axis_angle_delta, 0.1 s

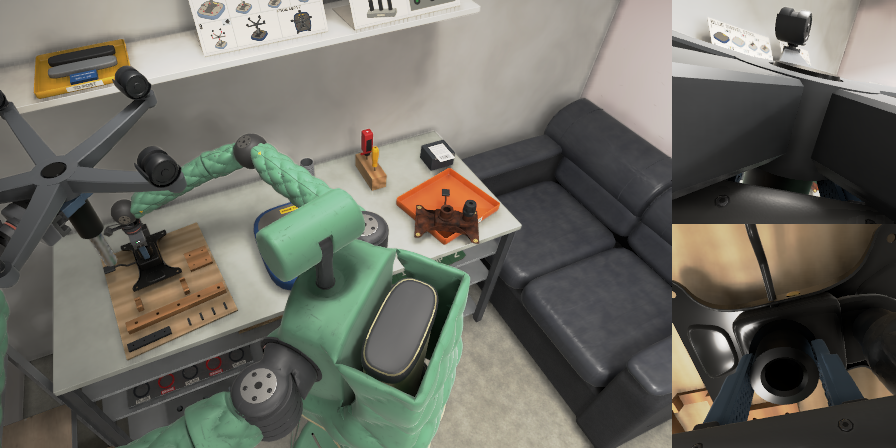R 950 -146 888, -1 1 -100, 82 -57 -2, 50. L 534 152 1636, -4 -100 7, -100 4 0, 49. Base. Camera -238 517 2251, 32 -59 -74, -89 -45 -3

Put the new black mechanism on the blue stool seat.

right position: 0.0 0.0 1.7; rotation: -0.37 -0.93 0.01 0.9; gripper: 4.0
left position: -0.3 0.0 0.5; rotation: 0.93 -0.36 -0.05 0.2; gripper: 4.0
base: 0.0 0.0 0.0
